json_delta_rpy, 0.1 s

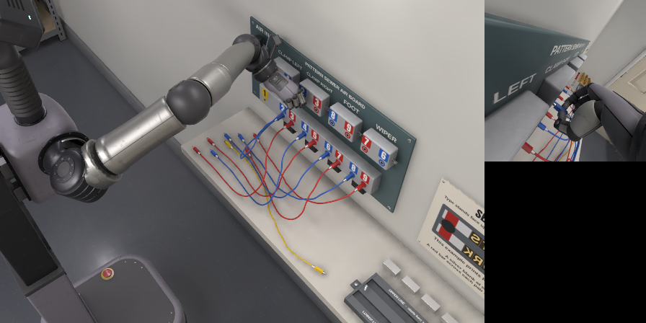R 631 -211 263, 33 -9 -94, 4 -99 11, 0, tips 14 30 91, 15 47 92, 5 38 53, -8 36 47. Base. Camera -62 -953 1269, 36 52 -77, 80 -60 -4

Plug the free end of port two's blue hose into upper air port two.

{"arm": {"position": {"x": 1.9, "y": 0.9, "z": 0.1}, "rotation": {"roll": 4.0, "pitch": -0.4, "yaw": 0.5}}}
